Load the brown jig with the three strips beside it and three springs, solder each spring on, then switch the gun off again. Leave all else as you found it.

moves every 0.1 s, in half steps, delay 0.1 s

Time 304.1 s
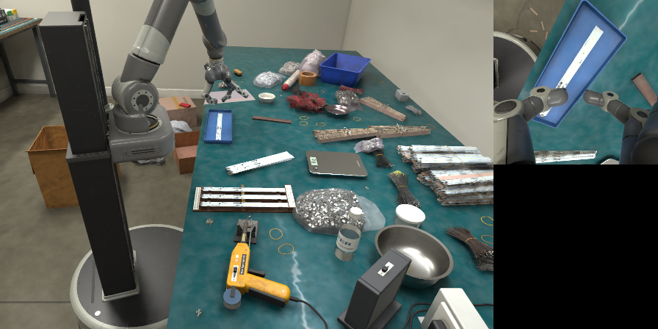C533 R475653625507600505577492563021t500477658i530624657m500521660r470623659e455524547

R481500586503434501500
R484500587501434502500
R484500587502434499500
R482502588502436499500e531552547
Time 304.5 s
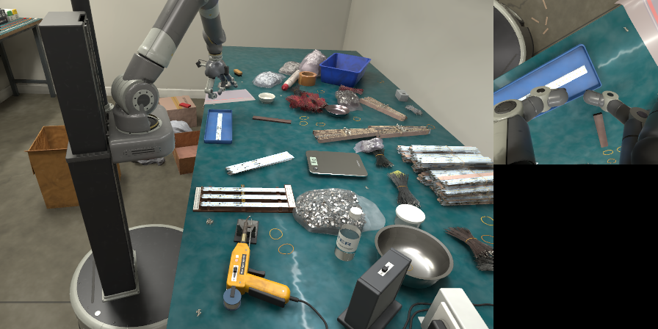C533 R471653645503600507536492593021t500477658i530624657m500521660r470623659e462533557

R482500588502436499500
R485502588501434502500
R482504588501434502500
R482514583502438499500
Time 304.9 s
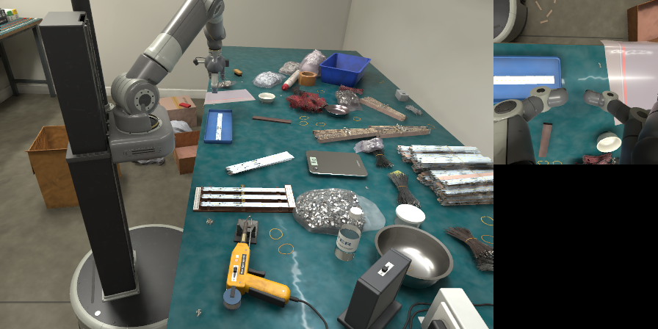C533 R467653664498600508487492599021t500477658i530624657m500521660r470623659e467547570

R487544560502456499500
R493572533502474499500
R501574513
R499560503
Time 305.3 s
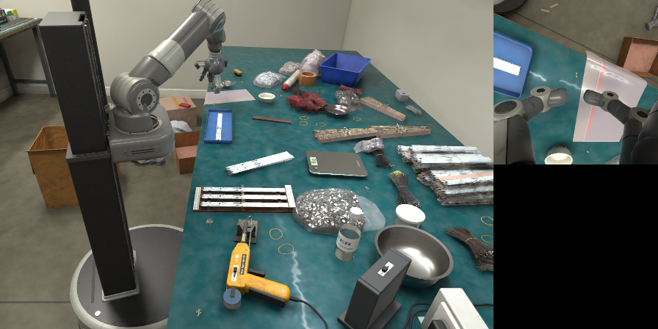C533 R465664675496600507458492591021t500477658i530624657m500521660r470623659e468559580

R499532498503500501500
R501512497
R502500499502500499500
hold
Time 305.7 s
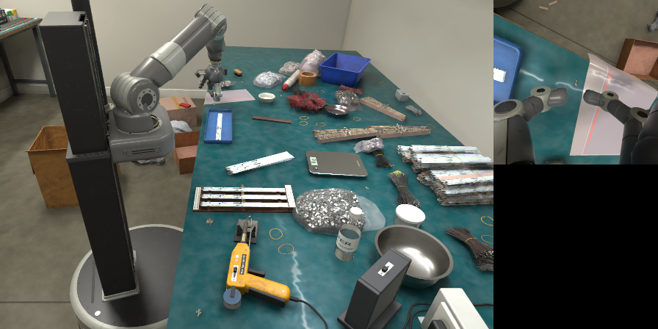C533 R465671676496600508458491590021t500477658i530624657m500521660r470623659e468561580

hold
hold
hold
hold
